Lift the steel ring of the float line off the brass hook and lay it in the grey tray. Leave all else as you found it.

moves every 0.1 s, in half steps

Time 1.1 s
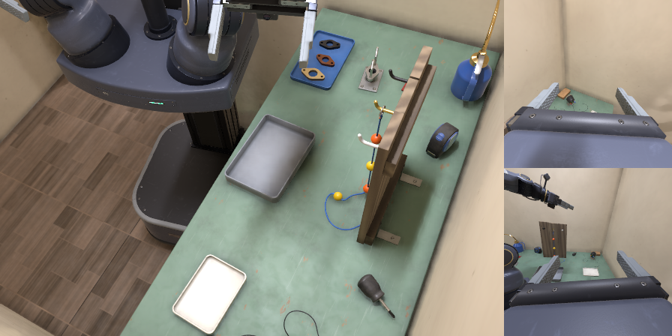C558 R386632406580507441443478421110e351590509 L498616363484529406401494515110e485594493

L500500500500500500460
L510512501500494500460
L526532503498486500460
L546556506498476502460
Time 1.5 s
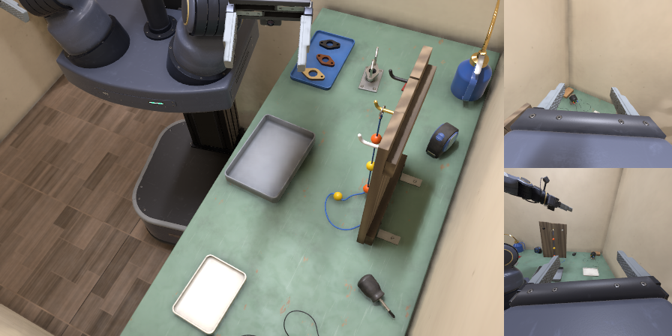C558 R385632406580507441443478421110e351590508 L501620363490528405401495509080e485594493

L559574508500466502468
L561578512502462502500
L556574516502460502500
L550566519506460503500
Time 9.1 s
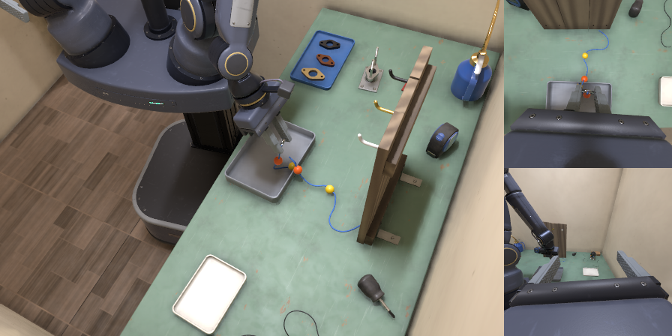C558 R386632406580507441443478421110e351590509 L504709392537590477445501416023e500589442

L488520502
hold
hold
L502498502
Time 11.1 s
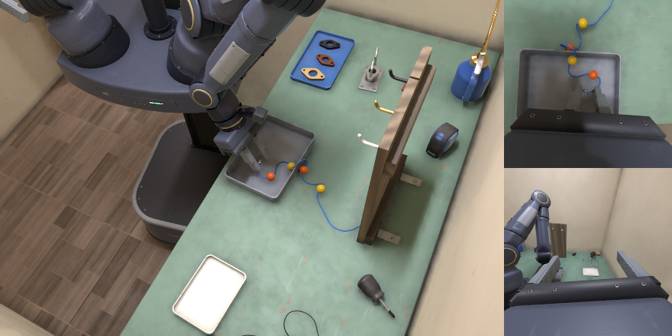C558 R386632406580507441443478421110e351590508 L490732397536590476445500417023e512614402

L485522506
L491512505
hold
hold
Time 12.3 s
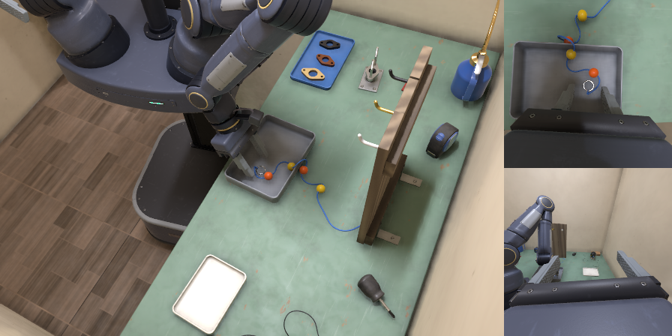C558 R386632406580507441443478421110e351590508 L488735397536590476445500417050e512619397

hold
hold
L500496502
L500480502
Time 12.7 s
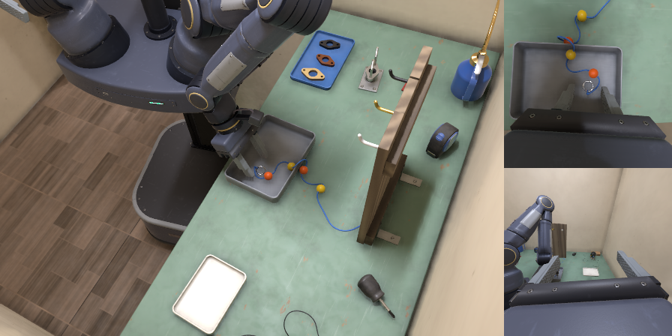C558 R386632406580507441443478421110e351590508 L488734397536590476445500417050e512619398

L500460502
R499498504 L500432502
L502410502500500498500
L502400502
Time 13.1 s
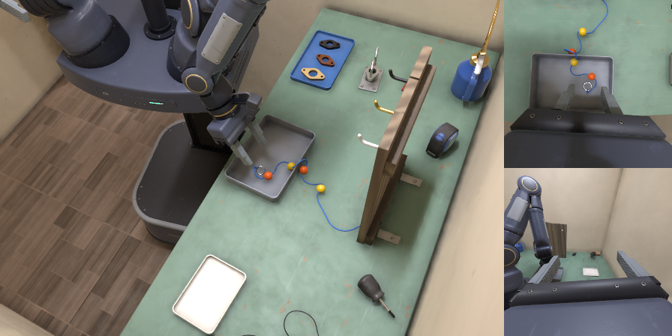C558 R386632406580507441443478421110e351590509 L489722397537590476445500417050e508603413

L500398502
L498418502500500502500
L498444502
L500468500
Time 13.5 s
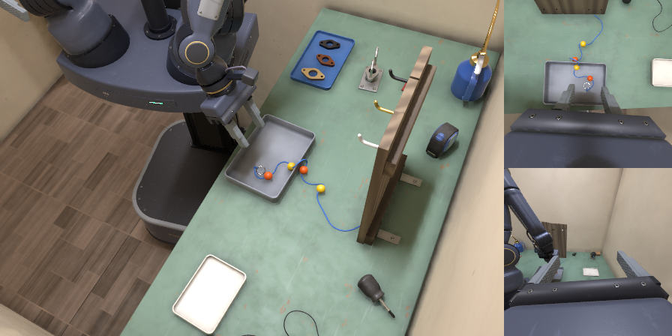C558 R385632406580507441443478421110e351590509 L488704397537590475445500417050e500589443

hold
hold
hold
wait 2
L502500500
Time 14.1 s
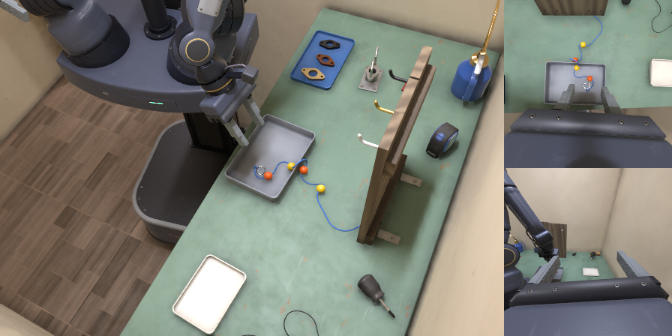C558 R386632406580507441443478421110e351590509 L488704397536590476445500417050e499588445

hold
L502500500
hold
hold
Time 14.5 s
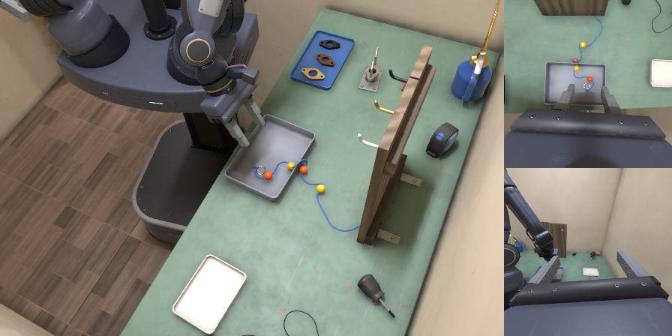C558 R386632406580507441443478421110e351590509 L489704397536590476445500417050e499588445

hold
hold
hold
hold
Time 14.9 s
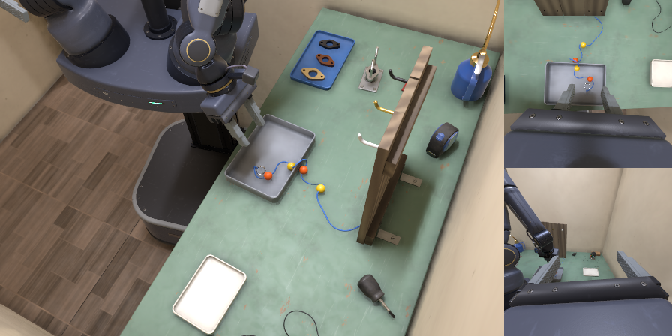C558 R386632406580507441443478421110e351590509 L489704397536590476445500417050e499588445

hold
hold
hold
hold
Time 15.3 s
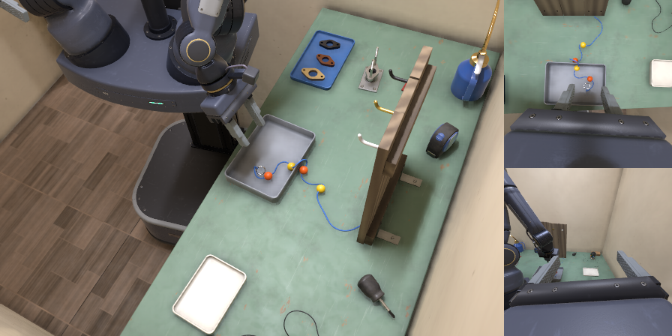C558 R386632406580507441443478421110e351590509 L489704397536590476445500417050e499588445

done
